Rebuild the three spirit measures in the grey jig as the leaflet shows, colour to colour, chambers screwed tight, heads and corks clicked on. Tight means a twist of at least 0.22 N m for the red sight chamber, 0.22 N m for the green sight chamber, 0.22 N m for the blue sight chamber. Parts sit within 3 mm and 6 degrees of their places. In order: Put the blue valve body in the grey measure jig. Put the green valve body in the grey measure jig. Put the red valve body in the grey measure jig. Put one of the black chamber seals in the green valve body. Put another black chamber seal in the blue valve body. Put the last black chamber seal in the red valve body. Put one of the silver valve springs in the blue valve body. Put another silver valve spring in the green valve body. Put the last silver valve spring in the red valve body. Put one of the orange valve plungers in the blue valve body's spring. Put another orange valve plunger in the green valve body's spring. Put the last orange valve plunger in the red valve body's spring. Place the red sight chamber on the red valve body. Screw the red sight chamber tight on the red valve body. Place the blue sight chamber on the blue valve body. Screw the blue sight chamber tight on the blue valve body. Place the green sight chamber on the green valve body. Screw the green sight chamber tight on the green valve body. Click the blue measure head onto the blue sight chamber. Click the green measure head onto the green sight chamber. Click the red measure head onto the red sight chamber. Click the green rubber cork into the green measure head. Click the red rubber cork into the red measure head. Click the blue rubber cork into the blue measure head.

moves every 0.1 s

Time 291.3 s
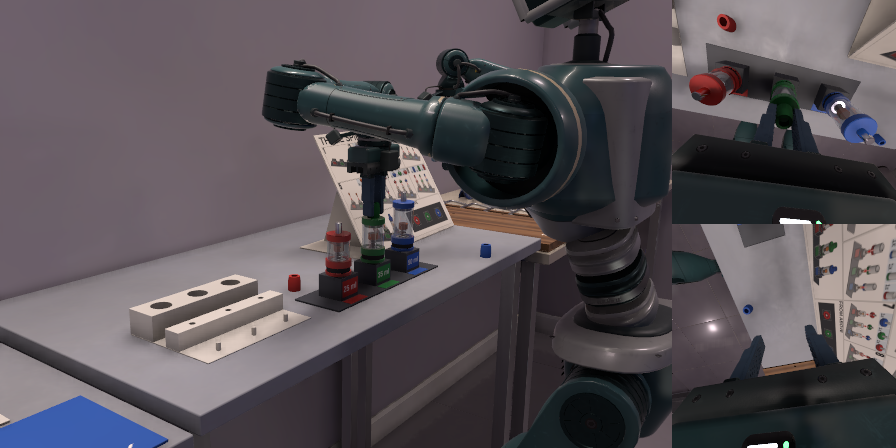C513 R562553632500600500420500560057e633521633 L514571565500600500561500580022e481513498

hold
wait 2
L500500500500500500514
hold
hold
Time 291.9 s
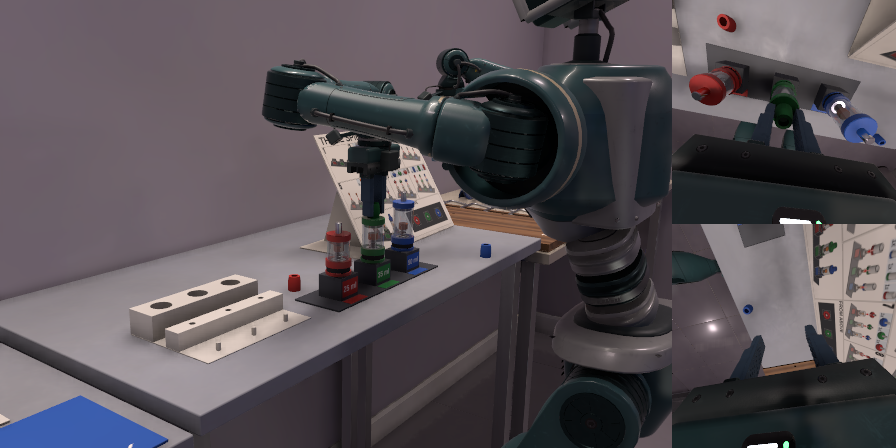C513 R562553632500600500420500560057e633521633 L514571565500600500561500580031e481513498

hold
hold
hold
L500495500
L500489500
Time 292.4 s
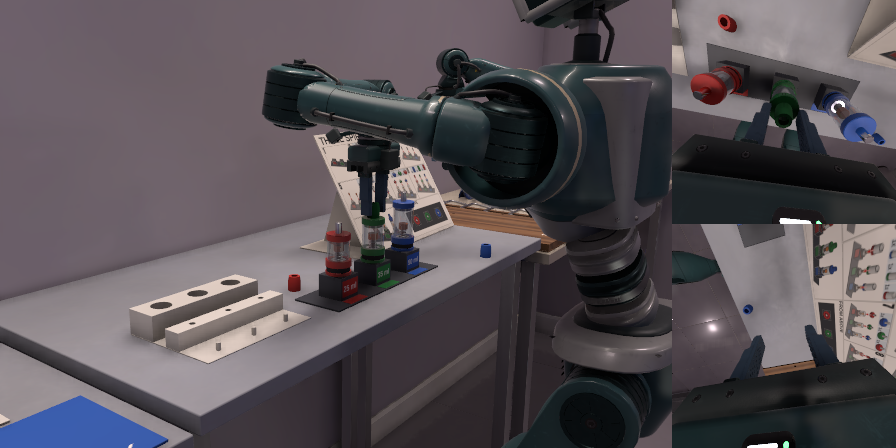C513 R562553632500600500420500560057e633521633 L514570565500600500561500580036e481513498

L500483500
L499480500500498500504
L491482498500493500500
L484487495500487500500
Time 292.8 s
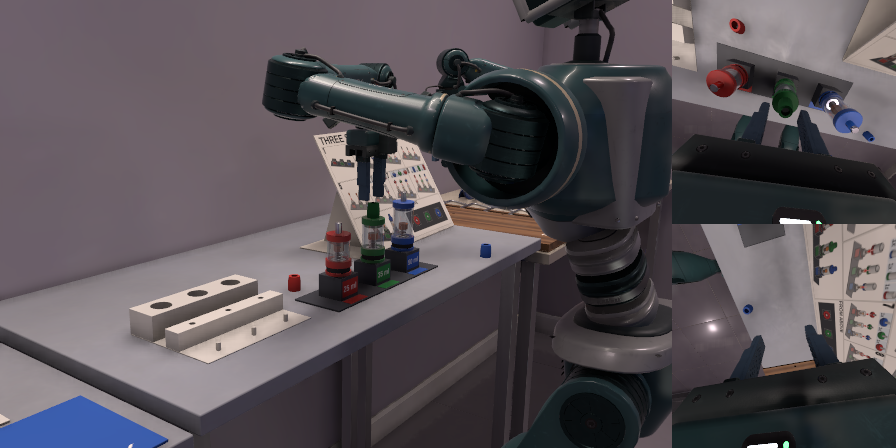C513 R562553632500600500420500560057e633521633 L512562564500600500555500583040e482509497

L479495493500483500500
L478501493500483500500
L477505493500483500500
L478506493500483500500
